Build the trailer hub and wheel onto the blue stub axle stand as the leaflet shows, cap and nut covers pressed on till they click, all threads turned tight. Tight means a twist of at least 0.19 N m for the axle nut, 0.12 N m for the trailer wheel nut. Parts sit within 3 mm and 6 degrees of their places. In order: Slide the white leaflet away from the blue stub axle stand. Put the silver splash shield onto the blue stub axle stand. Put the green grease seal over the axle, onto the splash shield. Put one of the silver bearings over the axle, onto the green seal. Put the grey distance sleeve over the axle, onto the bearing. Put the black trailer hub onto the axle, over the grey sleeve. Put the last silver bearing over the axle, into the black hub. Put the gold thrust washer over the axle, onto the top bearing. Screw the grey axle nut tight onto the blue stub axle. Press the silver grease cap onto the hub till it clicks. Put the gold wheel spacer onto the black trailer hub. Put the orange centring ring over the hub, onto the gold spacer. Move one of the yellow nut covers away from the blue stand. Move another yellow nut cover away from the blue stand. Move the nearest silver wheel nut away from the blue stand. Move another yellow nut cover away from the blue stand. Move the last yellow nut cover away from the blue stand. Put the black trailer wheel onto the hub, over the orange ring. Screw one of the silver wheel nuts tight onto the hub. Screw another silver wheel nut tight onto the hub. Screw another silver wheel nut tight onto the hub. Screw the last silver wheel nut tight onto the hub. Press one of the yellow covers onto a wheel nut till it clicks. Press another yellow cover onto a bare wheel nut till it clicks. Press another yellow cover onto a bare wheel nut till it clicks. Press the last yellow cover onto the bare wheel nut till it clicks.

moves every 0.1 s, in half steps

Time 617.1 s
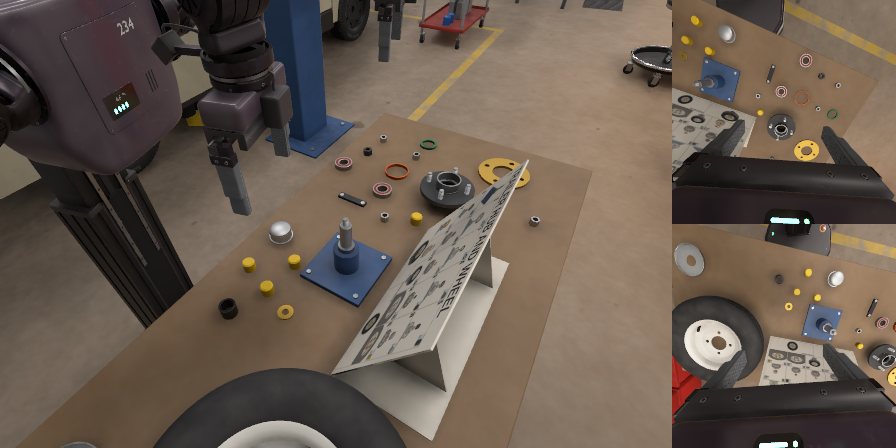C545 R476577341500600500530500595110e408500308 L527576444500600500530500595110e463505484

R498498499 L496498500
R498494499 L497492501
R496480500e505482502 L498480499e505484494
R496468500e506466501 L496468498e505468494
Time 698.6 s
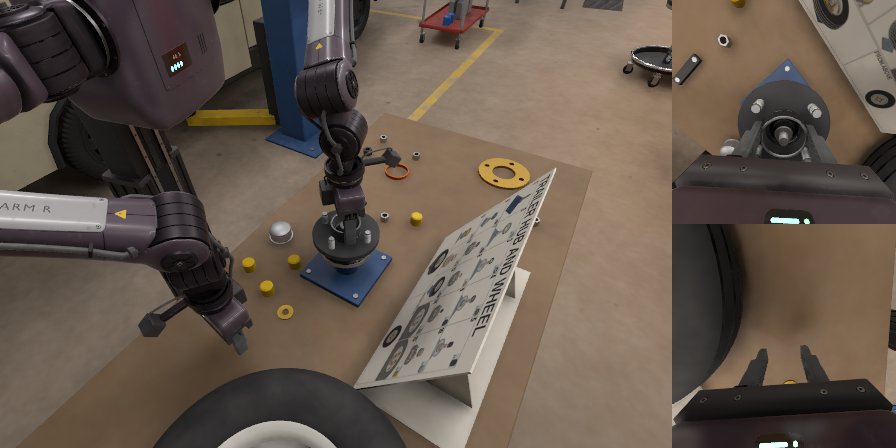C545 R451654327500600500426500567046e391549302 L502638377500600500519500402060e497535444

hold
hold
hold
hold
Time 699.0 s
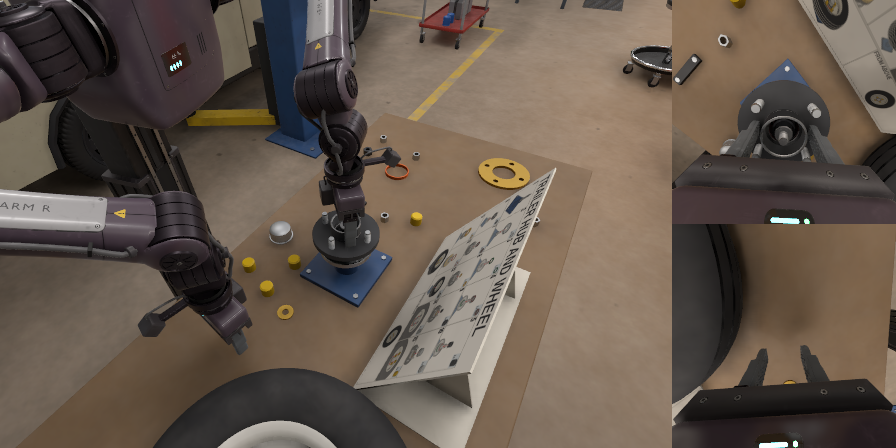C545 R451654327500600500426500567046e391549302 L502638377500600500519500402072e497535444

hold
hold
hold
L498474504
L498446505
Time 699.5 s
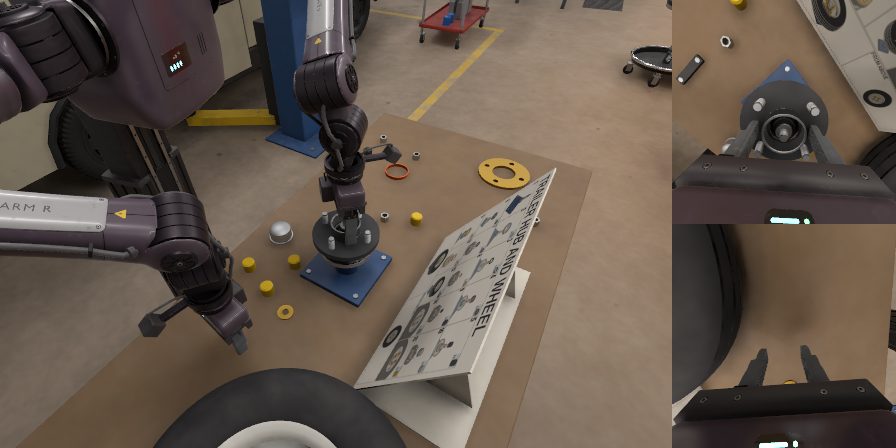C545 R451654327500600500426500567046e391549302 L502635377500600500520500402072e497534444

L497432512
L496434524
L499448556e512456551
L499466590
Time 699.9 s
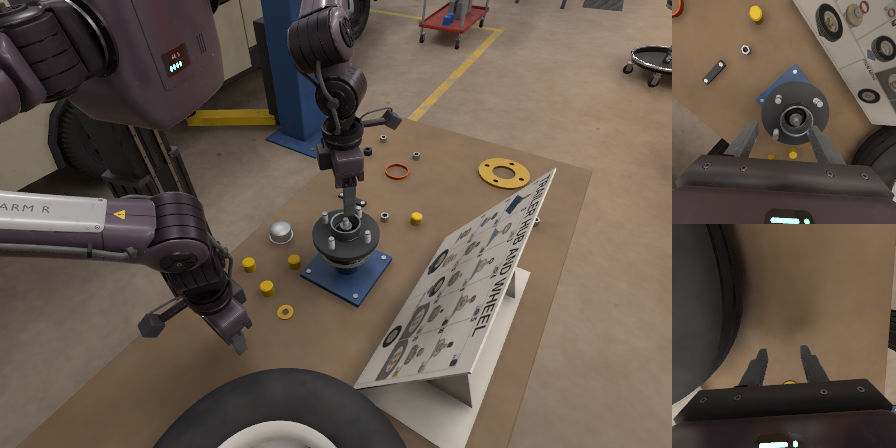C545 R451654327500600500426500567046e391549302 L502622385500600500519500402072e498525452

L500484612
L500498621
L500508623
L498514622e509496603
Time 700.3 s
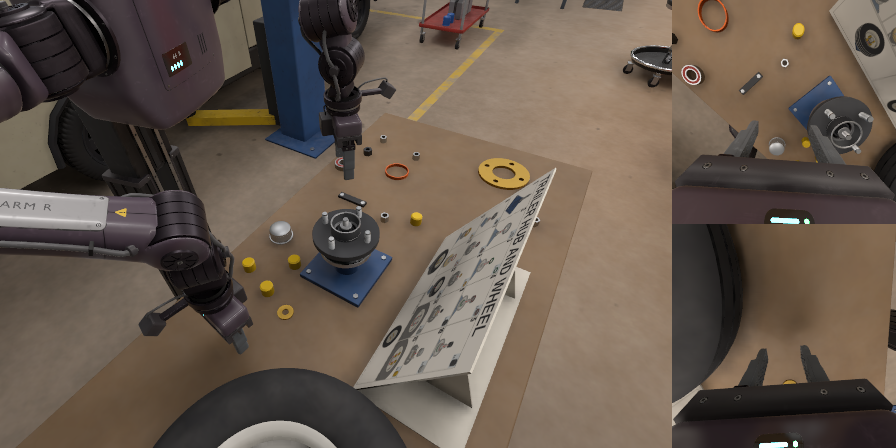C545 R451654327500600500426500567046e391549302 L502623411500600500519500402072e504522476

L497520619e501500599
L497526619e497508599
L499530620e491514599
L499536618e484520598
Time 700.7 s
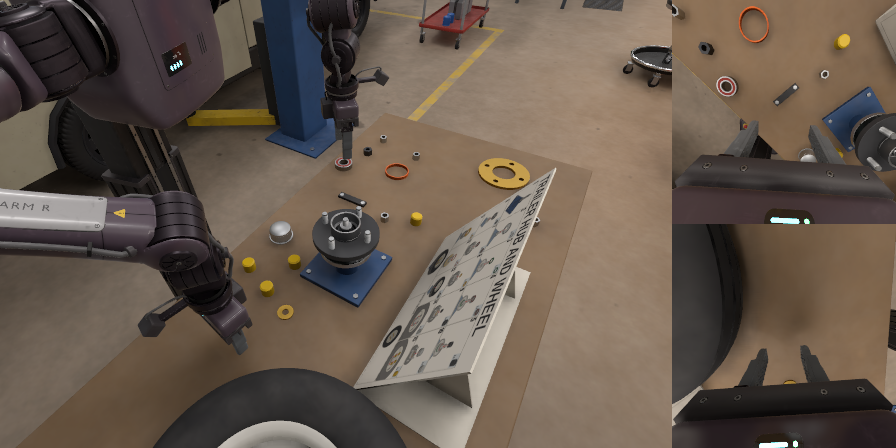C545 R451654327500600500426500567046e391549302 L502629437500600500519500402072e503523499

L497542615e480544607
L498548611e473572613
L498558607e463586606
L499566600e454582593
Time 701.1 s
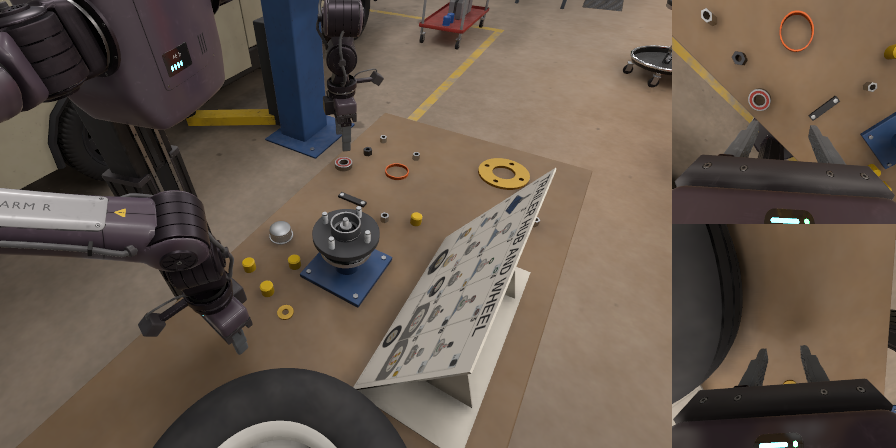C545 R451654327500600500426500567046e391549302 L502641460500600500519500402072e496536524

L499576585e458568569
L499578565e466554546
L498566539e485538524
L499546517
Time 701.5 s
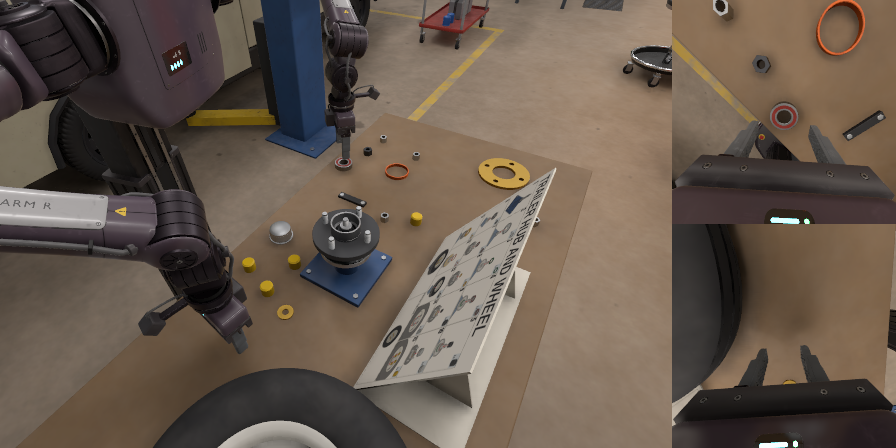C545 R451654327500600500426500567046e391549302 L502656472500600500519500402072e488549535

L500520504
hold
L498498499
hold
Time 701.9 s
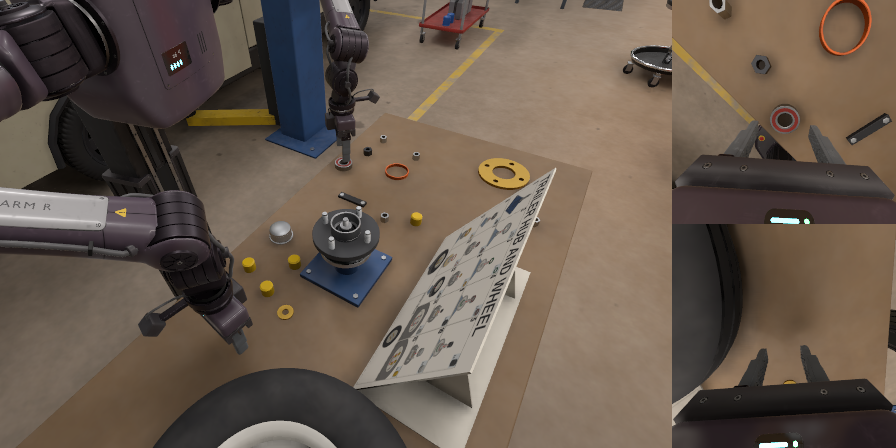C545 R451654327500600500426500567046e391549302 L502658473500600500519500402072e488550535

hold
hold
L499498497
hold
L498500499
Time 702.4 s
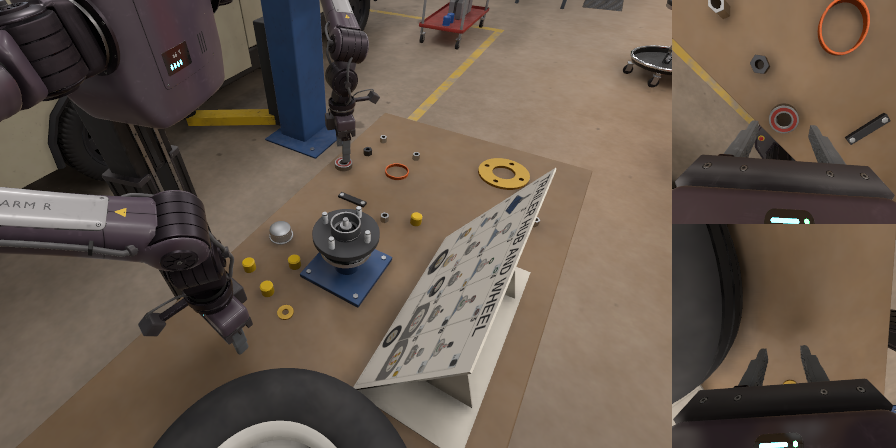C545 R451654327500600500426500567046e391549302 L502658472500600500519500402072e489550534

hold
hold
hold
L499518502
L499536502
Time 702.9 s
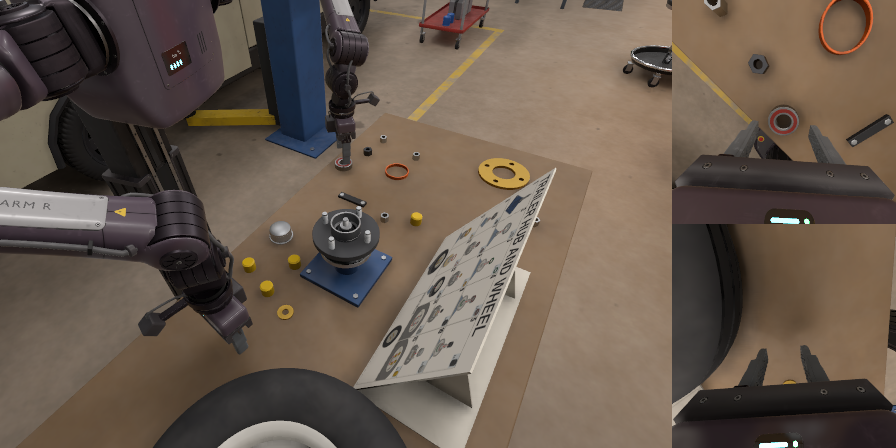C545 R451654327500600500426500567046e391549302 L502661472500600500519500402072e489551534

L499540502
L499532502
L497518501
hold
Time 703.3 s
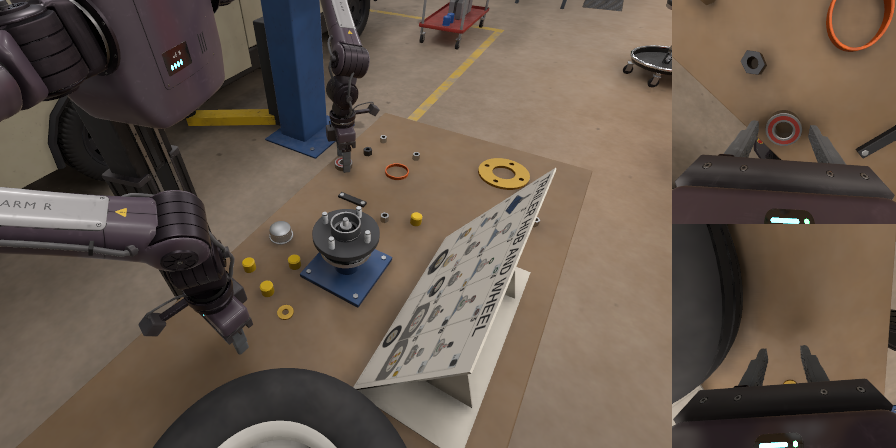C545 R451654327500600500426500567046e391549302 L502667472500600500519500402072e491553532

hold
L499498502500500500467
hold
hold
hold
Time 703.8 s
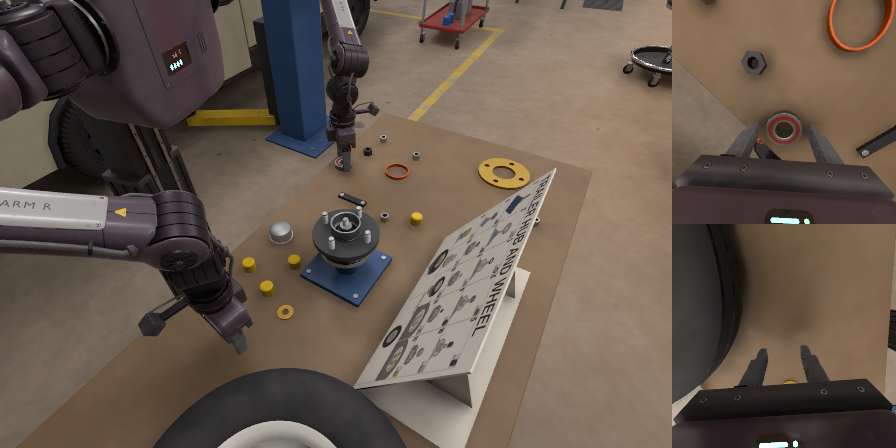C545 R451654327500600500426500567046e391549302 L502666472500600500519500402062e491553532

hold
hold
hold
hold
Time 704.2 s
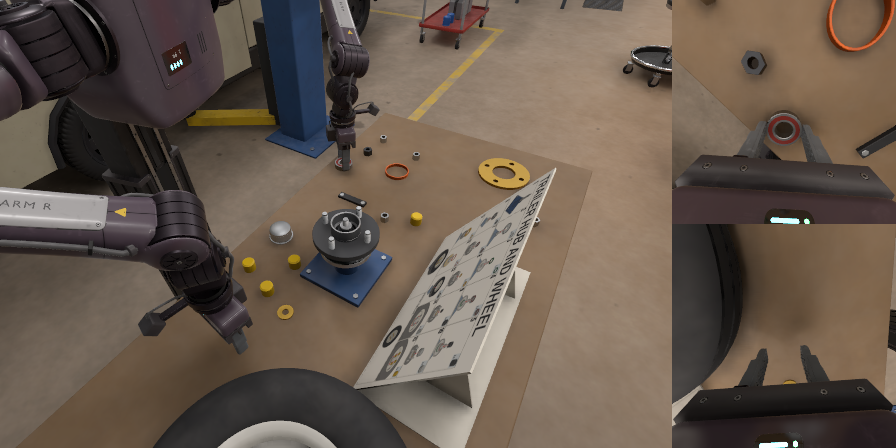C545 R451654327500600500426500567046e391549302 L502666472500600500519500402050e491553532

L497474501
L497448497
L499432478
L498424455
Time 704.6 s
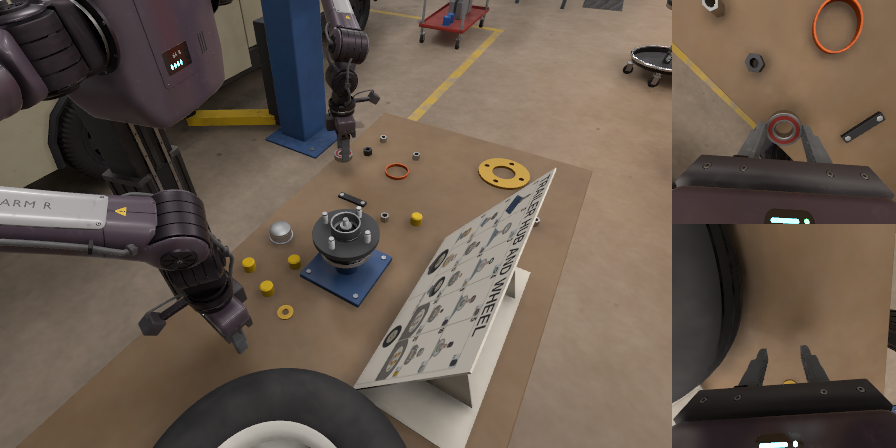C545 R451654327500600500426500567046e391549302 L502655469500600500519500402050e490550533

L499424429
L500430412
L499436401
L498440398e549468406
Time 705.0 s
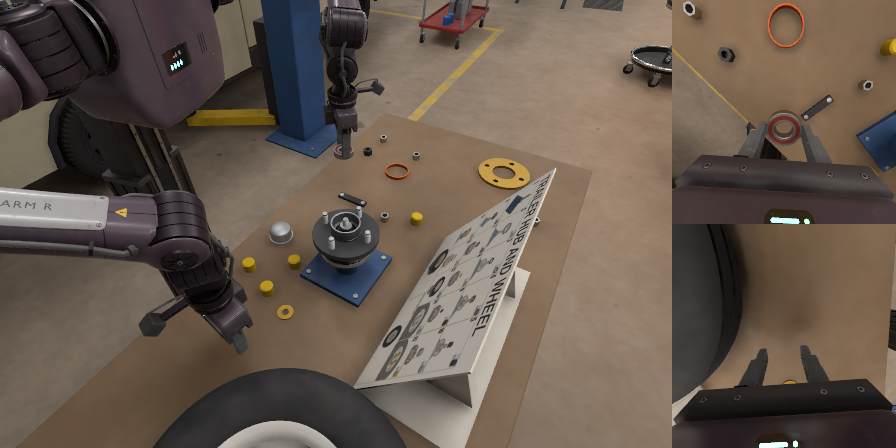C545 R451654327500600500426500567046e391549302 L502640449500600500519500402050e499546520

L499446396e542450396
L499450396498500499500e530434390
L498452394e520446393
L498454392e510456390
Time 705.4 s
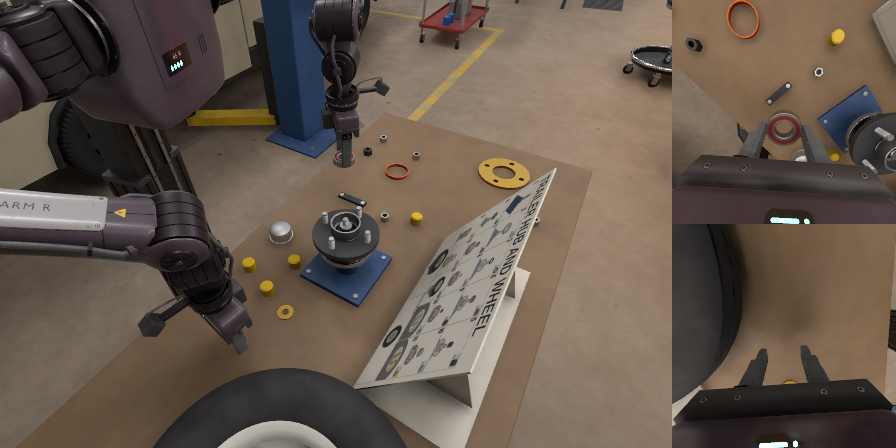C545 R451654327500600500426500567046e391549302 L502630425500600500519500402050e506534497

L498458392e501462391
L500462393e493472394
L498466392e488484396
L499468390e480488394
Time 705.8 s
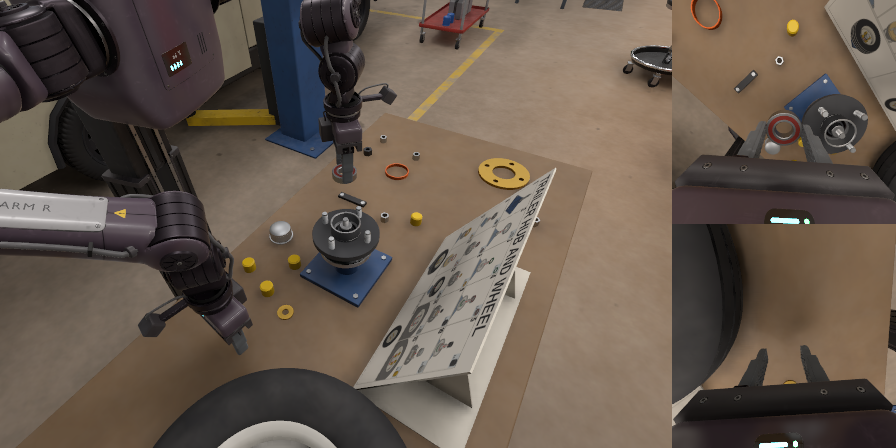C545 R451654327500600500426500567046e391549302 L502623404500600500519500402050e505527473

L499474390e466478390
L499484396e460486394
L497500413
L498516440
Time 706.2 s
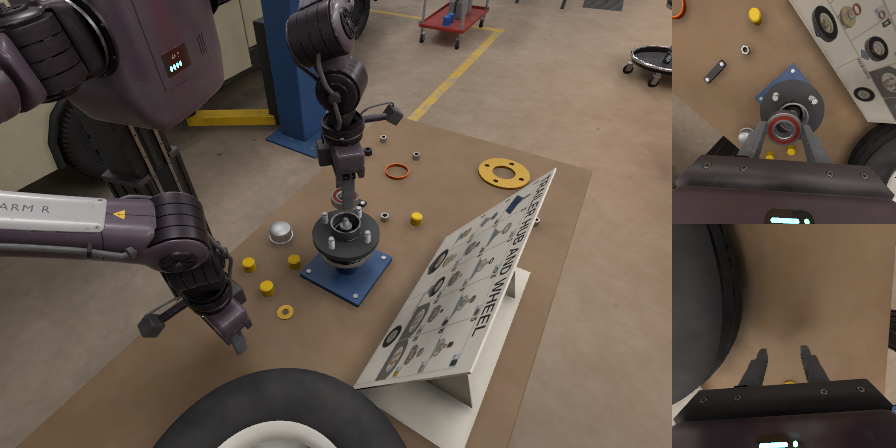C545 R451654327500600500426500567046e391549302 L502621379500600500519500402050e498525452

L501526470
L501530492
L499520502
hold
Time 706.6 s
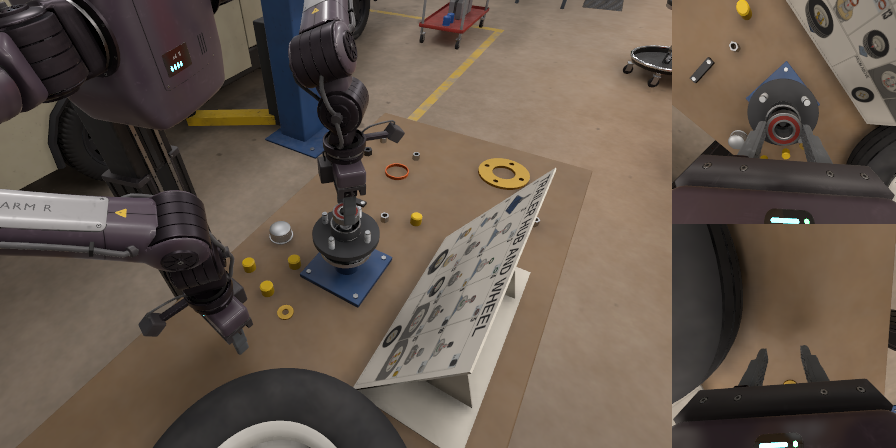C545 R451654327500600500426500567046e391549302 L502626376500600500519500402050e497529447

hold
L498498504
hold
hold
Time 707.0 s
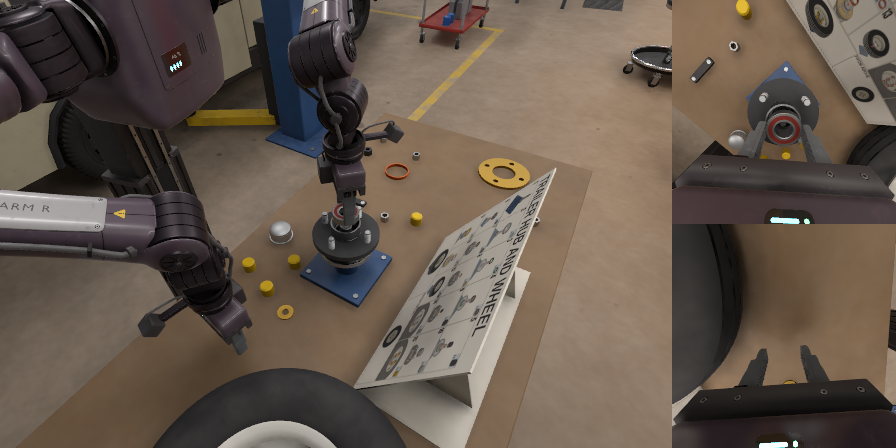C545 R451654327500600500426500567046e391549302 L502626376500600500519500402050e497529447

L499498506
hold
L498498505
hold
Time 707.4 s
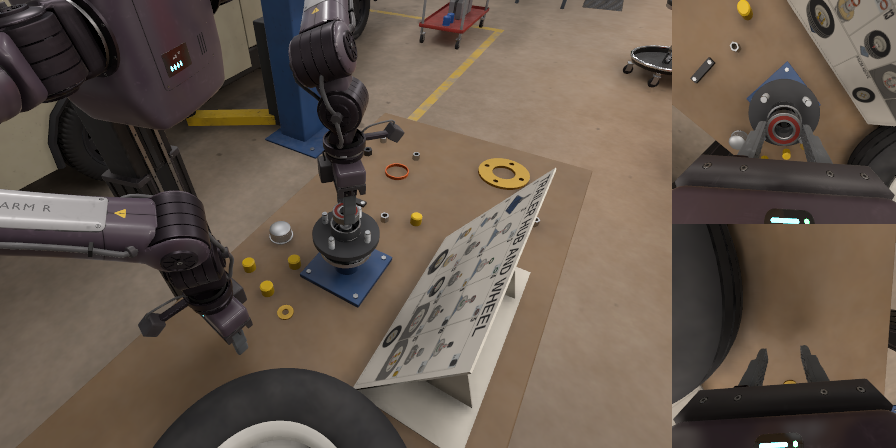C545 R451654327500600500426500567046e391549302 L502626377500600500519500402050e497529447

hold
hold
L497506501
L497512501
L497512503
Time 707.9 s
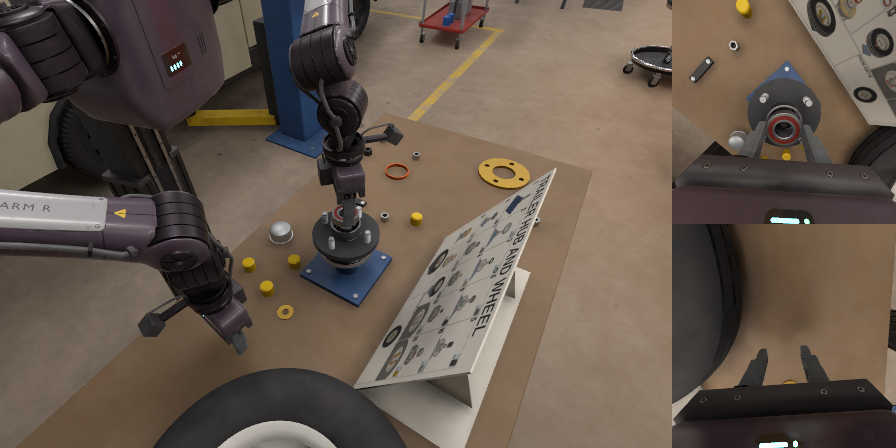C545 R451654327500600500426500567046e391549302 L502627377500600500519500402050e497530447

L499508502
L498512504
L498514504
L498510504
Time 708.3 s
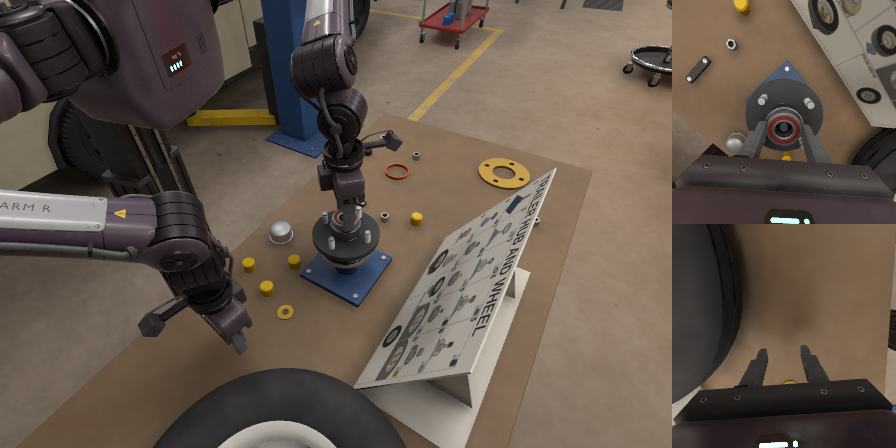C545 R451654327500600500426500567046e391549302 L502631377500600500519500402050e497532446

L499506502
L499504502
L498504504
hold
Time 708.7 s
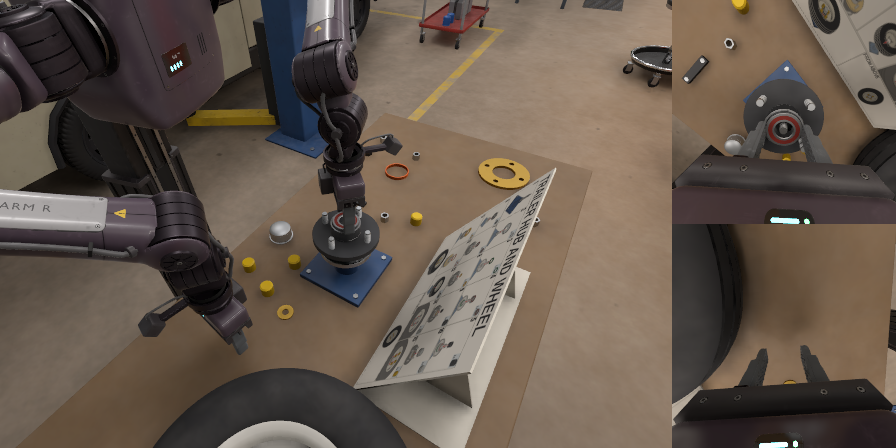C545 R451654327500600500426500567046e391549302 L502632376500600500519500402050e497533446

hold
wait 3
L497498501
hold
hold
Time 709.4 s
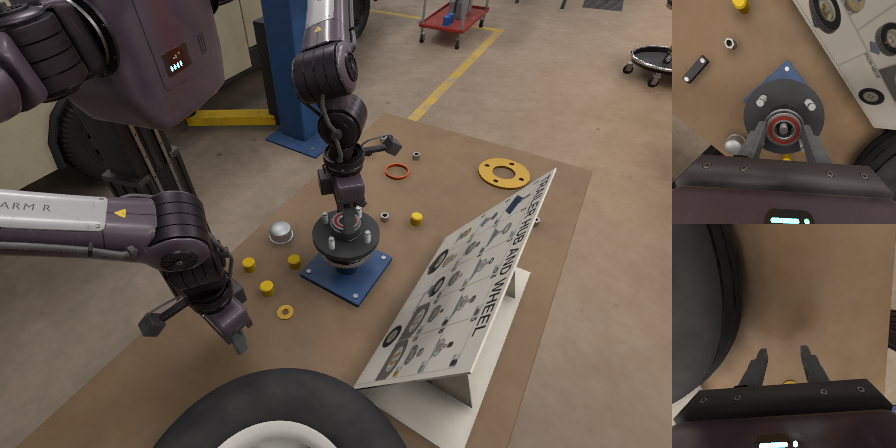C545 R451654327500600500426500567046e391549302 L502632377500600500519500402050e497533446

L497498501500500500510
hold
hold
hold
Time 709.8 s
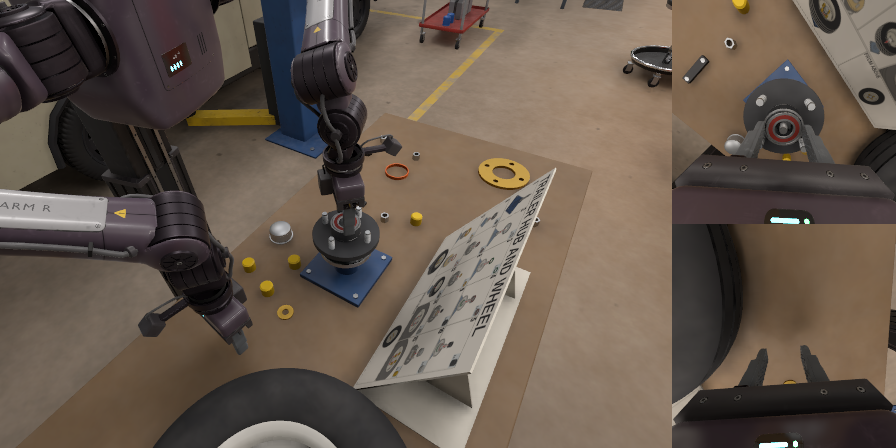C545 R451654327500600500426500567046e391549302 L502632376500600500519500402060e497533445

hold
hold
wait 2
L499500506
L499500506500500500460
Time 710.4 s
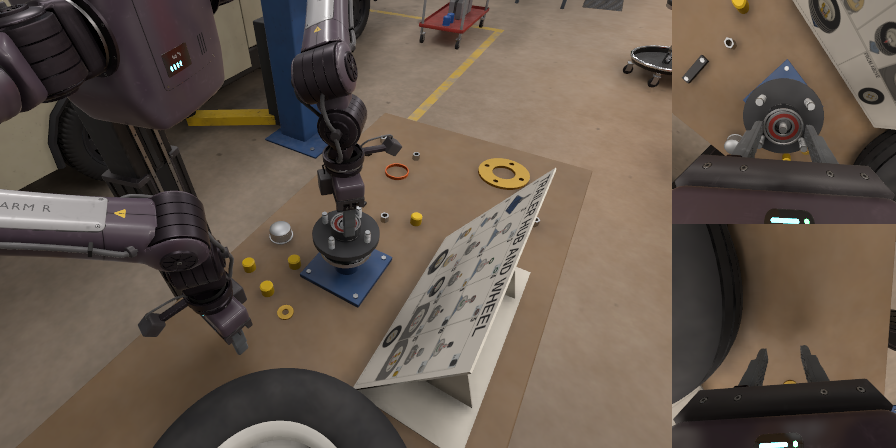C545 R451654327500600500426500567046e391549302 L502632376500600500519500402060e497533446

L499498506
hold
hold
hold
